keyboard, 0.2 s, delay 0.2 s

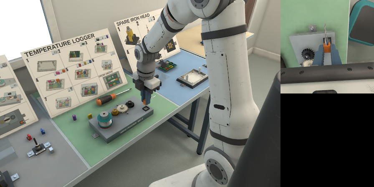R 16 563 696, 0 100 0, 67 0 -74, 15. Camera 644, -1 60 80, 100 1 0

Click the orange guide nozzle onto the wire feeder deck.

> f9 x15
